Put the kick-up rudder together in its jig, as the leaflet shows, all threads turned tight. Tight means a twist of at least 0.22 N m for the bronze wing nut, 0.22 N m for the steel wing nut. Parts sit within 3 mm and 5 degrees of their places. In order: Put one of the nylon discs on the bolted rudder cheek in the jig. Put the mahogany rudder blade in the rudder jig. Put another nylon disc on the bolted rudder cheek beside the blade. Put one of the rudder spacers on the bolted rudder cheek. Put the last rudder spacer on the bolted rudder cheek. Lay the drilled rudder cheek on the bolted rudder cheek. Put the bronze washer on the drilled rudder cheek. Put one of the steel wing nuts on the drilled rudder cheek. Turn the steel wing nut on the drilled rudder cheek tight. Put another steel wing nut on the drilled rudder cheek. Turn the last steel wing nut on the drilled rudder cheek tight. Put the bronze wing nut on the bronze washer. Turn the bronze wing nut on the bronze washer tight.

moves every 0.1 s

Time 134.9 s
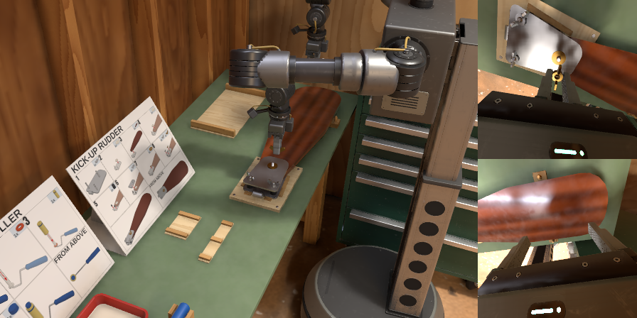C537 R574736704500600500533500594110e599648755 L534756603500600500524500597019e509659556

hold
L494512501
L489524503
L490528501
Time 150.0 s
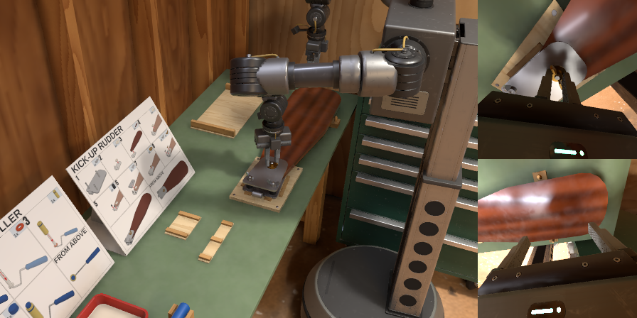C537 R574736704500600500533500594110e599648755 L531770604501600500599499516019e509666558

hold
hold
L500500500500500500500
L499496500500501501500
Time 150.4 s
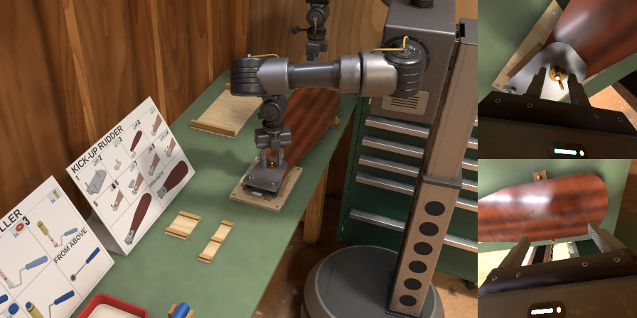C537 R574736704500600500533500594110e599648755 L530770604501600500599499515042e509666558

L497479499500502502500
L496460496
L496443487
L498439479
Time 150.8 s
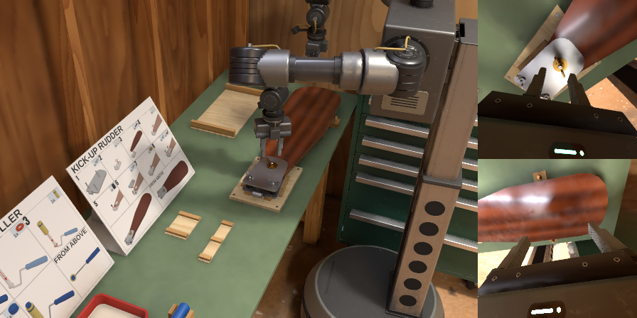C537 R573736704500600500533500594110e599648755 L529757602499600500599501513042e509655555

L499447476e503454470
L499462479
L499479488
hold
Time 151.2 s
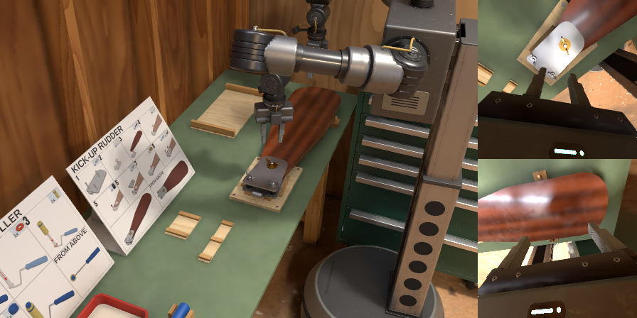C537 R574736704500600500533500594110e599648755 L529740594499600501599501513042e510641545

hold
hold
hold
hold
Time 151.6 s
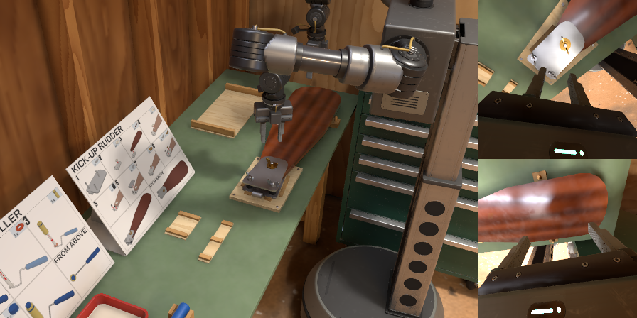C537 R574736704500600500533500594110e599648755 L528740594499600500599501513042e510641545

hold
hold
hold
hold
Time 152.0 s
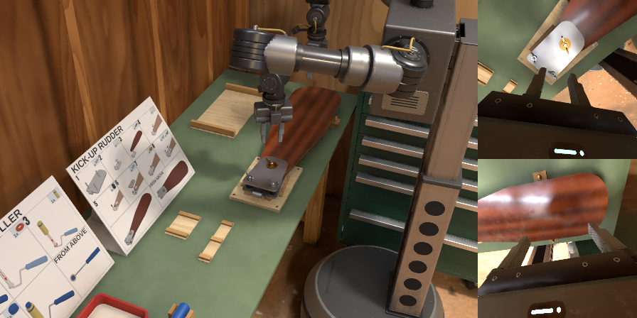C537 R574736704500600500533500594110e599648755 L528740594499600500599501513042e510641545

hold
hold
hold
hold
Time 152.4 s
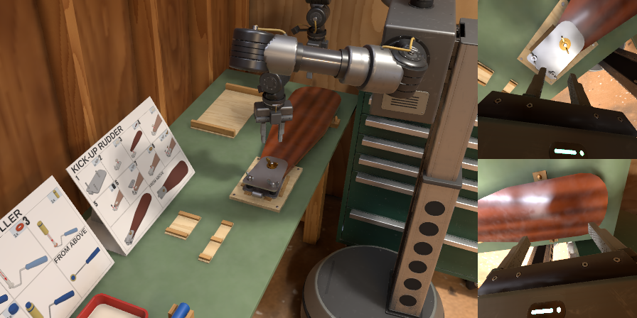C537 R574736704500600500533500594110e599648755 L529740594499600500599501513042e510641545

done
